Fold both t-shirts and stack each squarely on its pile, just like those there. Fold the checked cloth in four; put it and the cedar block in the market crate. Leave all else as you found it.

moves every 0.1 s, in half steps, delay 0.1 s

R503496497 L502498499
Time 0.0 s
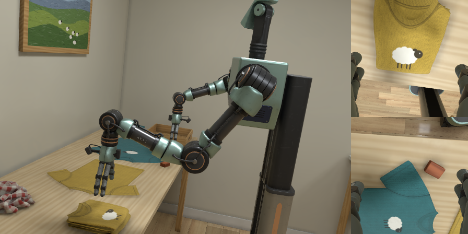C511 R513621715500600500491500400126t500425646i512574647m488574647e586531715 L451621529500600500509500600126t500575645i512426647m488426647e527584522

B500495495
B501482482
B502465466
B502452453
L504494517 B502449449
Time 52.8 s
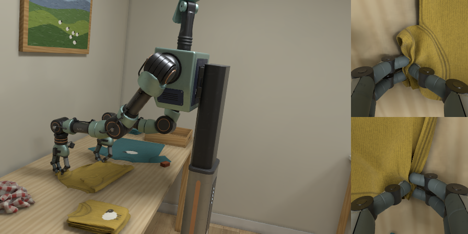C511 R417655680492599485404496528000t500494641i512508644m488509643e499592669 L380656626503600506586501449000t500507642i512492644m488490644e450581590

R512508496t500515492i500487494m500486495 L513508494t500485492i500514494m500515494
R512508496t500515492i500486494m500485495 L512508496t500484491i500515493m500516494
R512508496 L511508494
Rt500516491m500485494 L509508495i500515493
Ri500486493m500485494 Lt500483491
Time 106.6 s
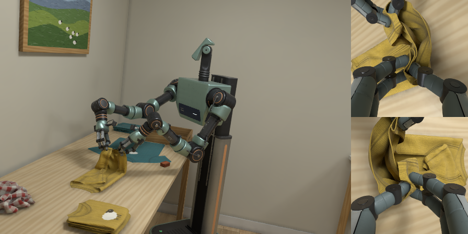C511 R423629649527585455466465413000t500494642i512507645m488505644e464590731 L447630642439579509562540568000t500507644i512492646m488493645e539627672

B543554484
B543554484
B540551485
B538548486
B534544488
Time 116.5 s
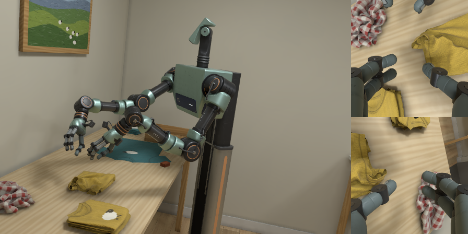C511 R402612592505572431461438432036t500473645i512525647m488525647e459567687 L429612582440580501546534582036t500527645i512474646m488474647e528601612

R503454503500500500500e494450499 L503454503e497456500
R503454503e494452499 L503454503e497456500
R504456505e496452501 L501456502e497456500
R504460505e496450501 L500460503e500456500
R503468503e493450501 L501468502e501458502
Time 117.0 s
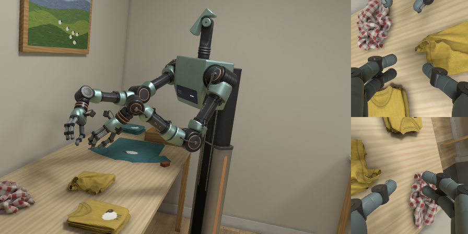C511 R402601593505573432461438432036t500473645i512525647m488525647e459556687 L429601581440580501546534582036t500527645i512474646m488474647e528590612

R503480503e493466501 L503482503e501476502
hold
hold
hold
R503496503
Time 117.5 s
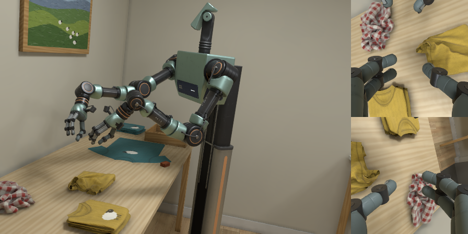C511 R402598592505573432461438432036t500473645i512525647m488525647e459552687 L429598582440580501546534582036t500527645i512474646m488474647e528587612

hold
B499501497
B498503490
B496507478
B494511466
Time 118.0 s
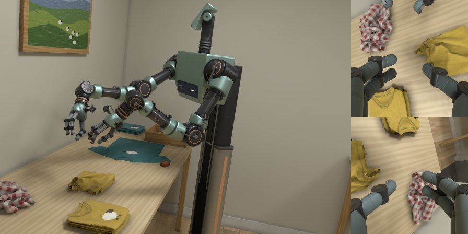C511 R400598596502573431459438433036t500473645i512525647m488525647e460553689 L427598585440580503548534581036t500527645i512474646m488474647e527587612

B492515455
B491518445
B489521436
B488523429
B488525424
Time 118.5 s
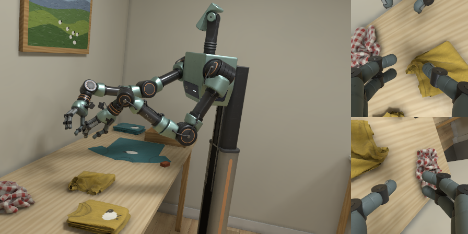C511 R392598622489573432446438443036t500473645i512525647m488525647e469553700 L416598605442580515564534569036t500527645i512474646m488474647e519587612

B487526420
B487527417
B487527416
B487526420
B487525423
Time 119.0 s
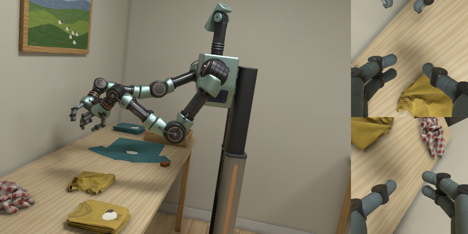C511 R389598660469573439432438461036t500473645i512525647m488525647e486552713 L407598637448580531581534548036t500527645i512474646m488474647e508587614

B488523429
B490521436
B491518443
B492515454
B494511465
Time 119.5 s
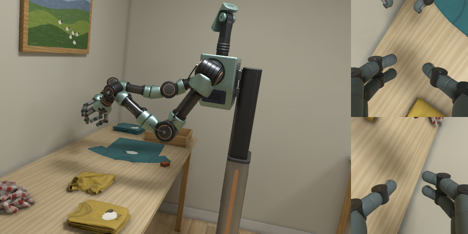C511 R395598688457573447425438476036t500473645i512525647m488525647e500552719 L407598662456580542590534529036t500527645i512474646m488474647e500587617

B496507477
B498503489
hold
hold
hold
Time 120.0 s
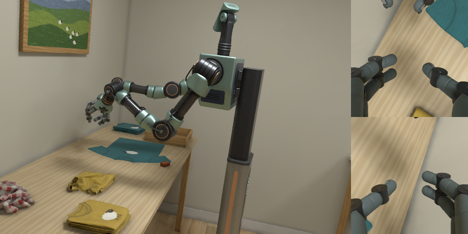C511 R396598694454573449424438480036t500473645i512525647m488525647e503552720 L407598667458580543591534525036t500527645i512474646m488474647e499587618

R506500508500502500500 L505500496i500499500
R510504518502504499500 L505502493497502500500t500502500i500498500m500498500
R513510528500504497500 L507506489496502498500
R513512536500506497500 L507508487495504497500t500503500i500497500m500497500
R518518545501508494500 L508512481495504497500
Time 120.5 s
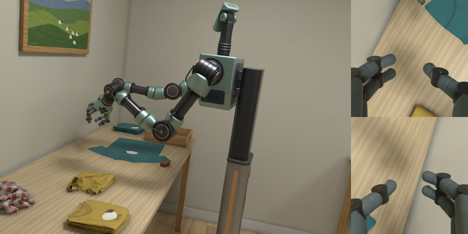C511 R398600699454574450423439482036t500473645i512525647m488525647e505555721 L408599665460581542591533523040t500529645i512472646m488472647e499587617

R523520554502510493500 L508514478493504495500t500503500i500496500m500497500
R528524563502512493500 L510518474492506494500
R531526567502514493500 L510520471491506495500t500504500i500496500m500496500
R536528573502516493500 L512522467491506495500
R541528575504516492500 L513522466489506493500t500504500i500496500m500496500
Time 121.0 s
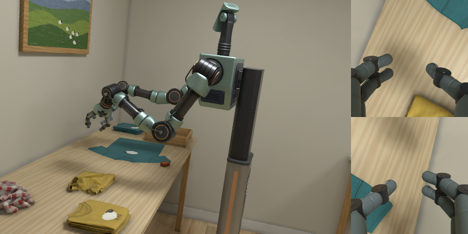C511 R404607715454577457417445490036t500473645i512525647m488525647e511564726 L410605658466586538594530516049t500534645i512468646m488468647e499587611

R542528571502516490500 L512522467489508493500t500504500m500496500
R544528570502514490500 L511522466489508493500t500504500i500496500m500496500
R546528569505514491500 L511524466489506493500t500504500i500496500m500496500
R549526566505514491500 L512524464489506493500t500504500i500496500m500496500
R553526565505516491500 L513524466489508493500t500504500i500496500m500496500
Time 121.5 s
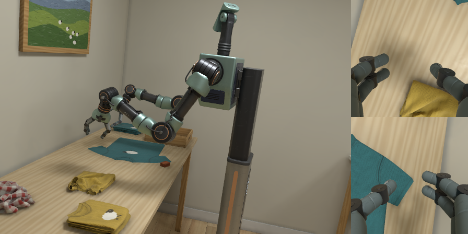C511 R416615734455583466412452500036t500473645i512525647m488525647e519573732 L413611649474591531596525508060t500539645i512462646m488462647e498587605

R559526566505514491500 L512522464489508493500t500504500i500496500m500496500
R565526564507514489500 L512524464489506493500t500504500i500496500m500496500
R568524561507514489500 L511524466489506493500i500496500m500496500
R571522556507514489500 L512524467489508493500t500504500i500496500m500496500
R573518552507514487500 L512522467489508493500i500496500m500496500
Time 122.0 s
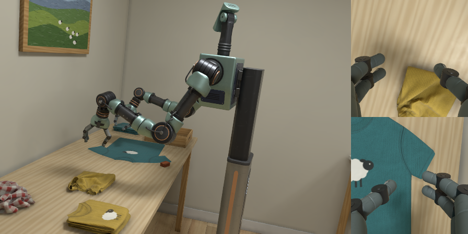C511 R430621748458587475409459508036t500473645i512525647m488525647e528580737 L415617640480595525598520500070t500544645i512457646m488457647e498587601

R576514546507514487500 L512524464489506493500t500504500i500495500m500495500
R578510542508514488500 L512524464489506493500t500504500
R583510538508514488500 L512524464489508493500t500505500i500496500m500496500
R583508536508514488500 L512524464489508493500i500497500m500497500
R586506530508512488500 L511524466489506493500t500504500i500496500m500496500
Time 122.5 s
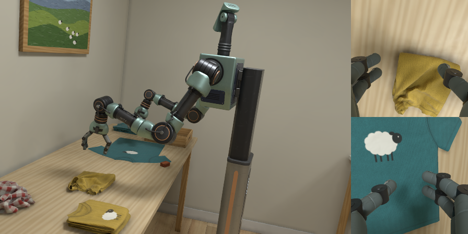C511 R452625761466593487407469519036t500473645i512525647m488525647e545588742 L418625630488598516599513491083t500551645i512451646m488451647e499586597

R590504525510512487500 L512524464489506493500
R589500515510512487500 L511524466489508493500t500504500i500495500m500495500
R589498508508512488500 L512524464489508493500i500497500m500497500
R585494503508510488500 L512522467491506495500t500505500i500495500m500495500
R582492503508510491500 L510522468491506495500t500503500i500497500m500497500
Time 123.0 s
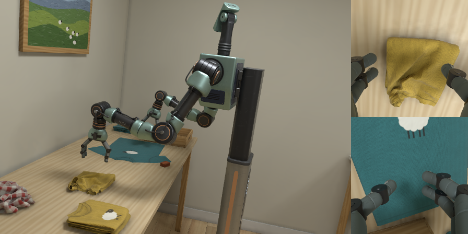C511 R473625765475597497406476526036t500473645i512525647m488525647e559592744 L420631622495600508599507484092t500555646i512446646m488446647e499586595

R572490500508508491500 L509518472491506495500t500504500i500496500m500496500
R566490498506506492500 L508516475492504496500
R554488497505506493500 L508514481495504497500t500503500i500497500m500497500
R544490497503506495500 L507512484495504497500
R534492498503504495500 L506508488i500498500
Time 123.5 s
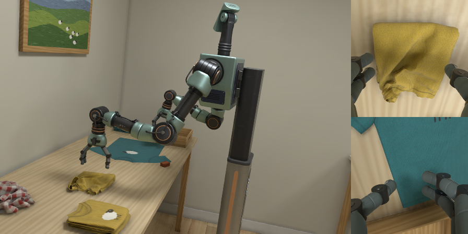C511 R491623764481598505407481531036t500473645i512525647m488525647e574593745 L422636615499600501598501479102t500560646i512441647m488441647e499586593

R527494499502502496500 L505504491496502498500t500501500
L503502495
R507498499
hold
hold
hold
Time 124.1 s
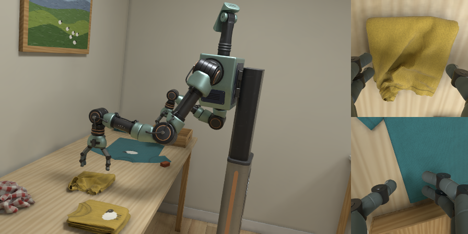C511 R494622764483598506407482532036t500473645i512525647m488525647e577593745 L423637614500600500598500478104t500561646i512440647m488441647e499586594

hold
R500500500
hold
hold
R502498499
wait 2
L502504499
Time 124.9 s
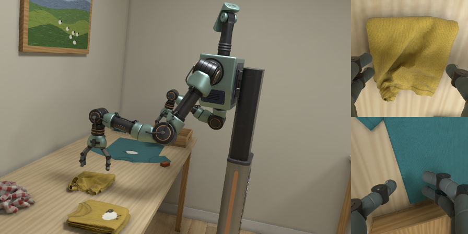C511 R494622764483598506407482532036t500473645i512525647m488525647e577593745 L423637614500600500598500478104t500561646i512440647m488441647e499586594

L502514499
L502524496
L502532496
L502534496
L502534496
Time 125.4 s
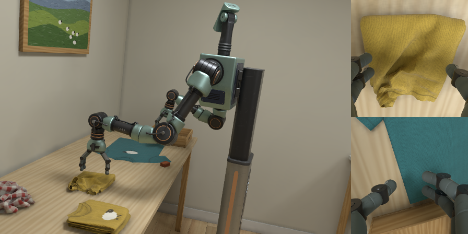C511 R494622764483598506407482532036t500473645i512525647m488525647e577593745 L422644613500600500598500478104t500561646i512440647m488441647e500586594

L502534496
L502534496
L502528496
L500520497
L502510499
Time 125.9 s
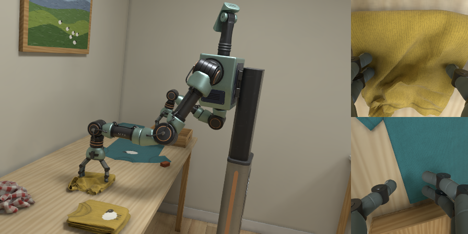C511 R494622764483598506407482532036t500473645i512525647m488525647e577593745 L422652612500600500598500478104t500561646i512440647m488441647e500586596

Lm500499499
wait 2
Lm500499500
L503500500
L504500505500502500500
L505498509500504500500
L506498513500506500500m500501500
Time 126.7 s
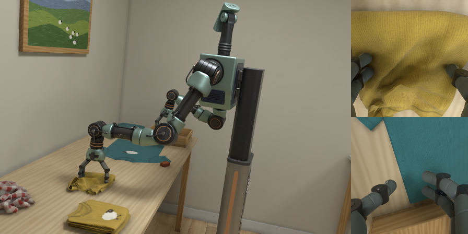C511 R494622764483598506407482532036t500473645i512525647m488525647e577593745 L423653613500600500597500478105t500561646i512440646m488439646e500587596

L507500515500508500500
L507500515500508500500
L507500515500506500500i500501500
L507500515500506500500
L506500513502506499500
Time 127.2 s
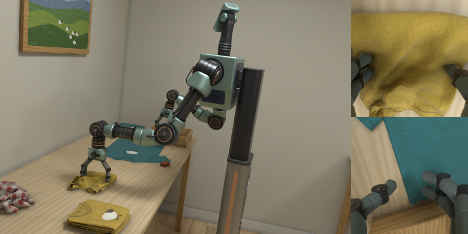C511 R494622764483598506407482532036t500473645i512525647m488525647e576593745 L424653616500600500596500472104t500561646i512440646m488440646e501588599

L506498511502506499500
L505498506500504500500
hold
hold
Li500500501m500500501
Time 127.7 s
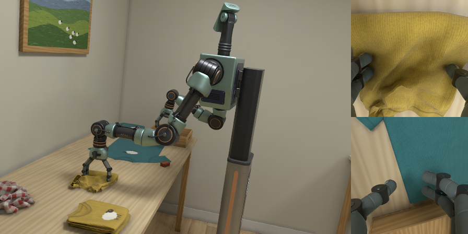C511 R494622764483598506407482532036t500473645i512525647m488525647e577593745 L425653618500600500595500469105t500561646i512440647m488440647e502588600

hold
Lt500499500
L502500499500496500500
L502500499500492500500
L502500499500490500500
L502500496500488500500
L502500496500486500500i500501499
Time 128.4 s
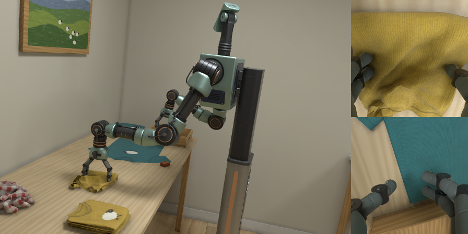C511 R494622764483598506407482532036t500473645i512525647m488525647e577593745 L425653618500600500596500474104t500561646i512440647m488440647e502588599

L503500495500482500500t500500499m500500499
L503498495500478500500
L503498495500476500500t500501500
L503500495500474500500
L505500493500472500500
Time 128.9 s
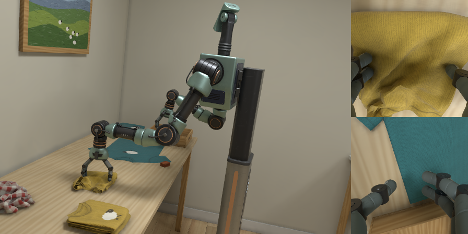C511 R494622764483598506407482532036t500473645i512525647m488525647e577593745 L425653617500600500600500494104t500561645i512441646m488440646e502588598

L505500493500472500500i500499500
L505498493500472500500
L503498495500470500500m500501500
L503500495500470500500
L505500496500472500500i500500501
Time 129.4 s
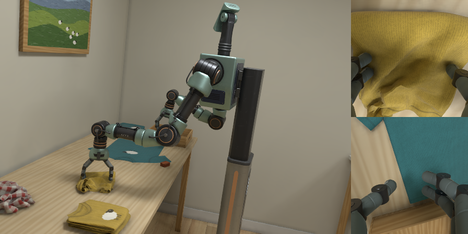C511 R494622764483598506407482532036t500473645i512525647m488525647e577593745 L426653616500600500598500520105t500561645i512440646m488440646e503588597

L506500495500472500500m500500501
L505498493500470500500
L504498492500470500500
L503500495500470500500
L503500495500472500500
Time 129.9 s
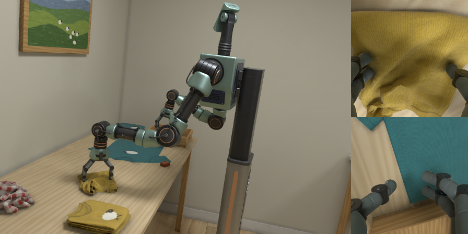C511 R494622764483598506407482532036t500473645i512525647m488525647e577593745 L426653614500600500590500545105t500561645i512440647m488440647e504588596

L503500495500472500500
L505498493500472500500
L505500493500472500500t500499501
L505500493502470499500
L505500493502470499500i500500499m500500499
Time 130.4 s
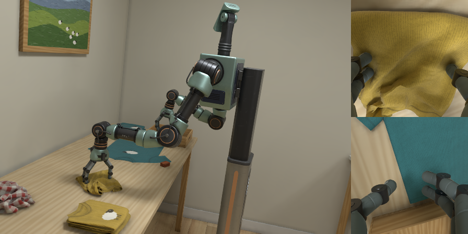C511 R494622764483598506407482532036t500473645i512525647m488525647e576593745 L427653613500600500577500564104t500561646i512440647m488440647e504588595

L505500493500472500500
L503500495500472500500
L503498495500472500500
L503498495500470500500t500500499
L505500493500470500500
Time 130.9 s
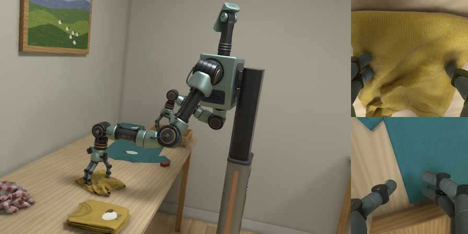C511 R494622764483598506407482532036t500473645i512525647m488525647e576593745 L428653611500600500556500583104t500561646i512440646m488440646e505588593

L503500495500470500500
L503498495500472500500t500501500i500500501m500500501
L503498495500472500500
L503500495500474500500
L503500495500474500500
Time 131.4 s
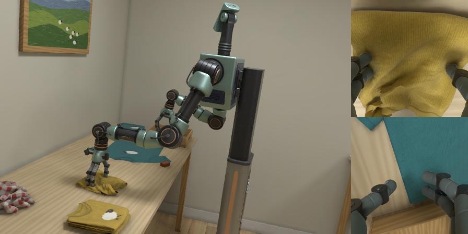C511 R494622764483598506407482532036t500473645i512525647m488525647e576593745 L428653610500600500533500594105t500562645i512440647m488440647e505588592

L503500495500478500500m500501500
L505498496500480500500
L505500496500484500500t500499500
L503500497500486500500
L503500497500488500500
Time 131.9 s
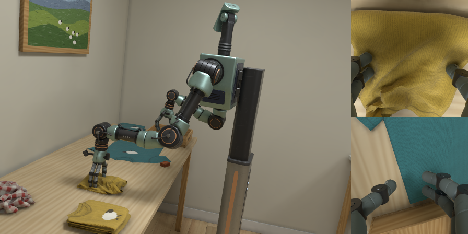C511 R494622764483598506407482532036t500473645i512525647m488525647e576593745 L429653609500600500517500598104t500561645i512440647m488440647e506588591

L503498497500490500500
hold
L502500499i500500499
hold
hold
Lm500499500
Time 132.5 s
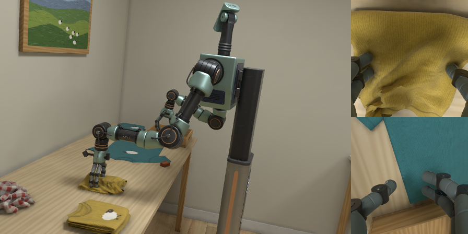C511 R494622764483598506407482532036t500473645i512525647m488525647e576593745 L429653609500600500513500599104t500561645i512440647m488440647e506588591

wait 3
Li500500501
hold
Lt500500501
Lm500500499
L502496499
L502488499
L500478500
L497470500501502502500m500500501
L493470501t500500499
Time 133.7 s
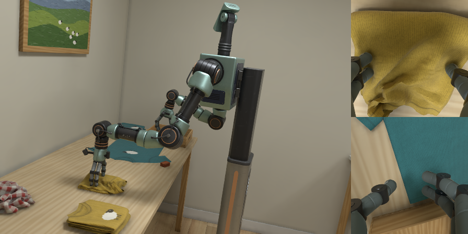C511 R494622764483598506407482532036t500473645i512525647m488525647e576593745 L429650609500600500513500599104t500561646i512440647m488440646e506588590

L492478499
L483486504
L473490504
L467494507
L471496506
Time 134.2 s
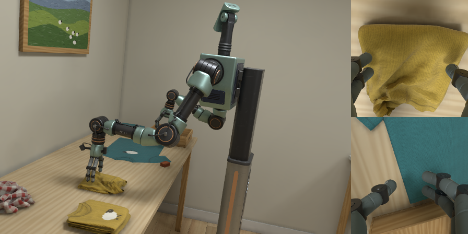C511 R494622764483598506407482532036t500473645i512525647m488525647e576593745 L424646610500600500514500599104t500561645i512440647m488440647e502586591

L480504504
L490514500
L497522500
L500520500
L500514500
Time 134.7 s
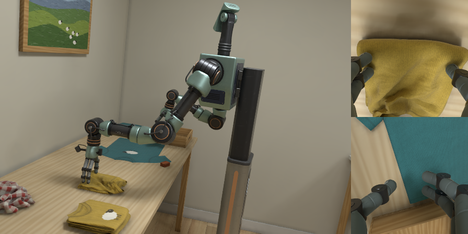C511 R494622764483598506407482532036t500473645i512525647m488525647e577593745 L419650610500600500514500599104t500561645i512440647m488440647e497585595

hold
hold
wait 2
L500500500500502500500
L496500501
L491498502500504500500
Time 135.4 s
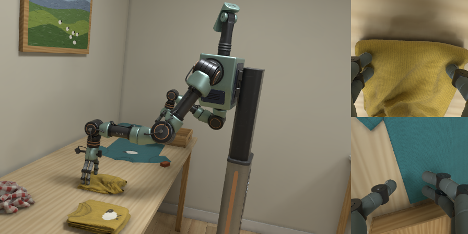C511 R494622764483598506407482532036t500473645i512525647m488525647e577593745 L419651610500600500515500599104t500561645i512440647m488440647e497585595

L487498503
L486498501500504500500
L487500503500504500500
L487498503501504502500i500500499
L488498502500504500500
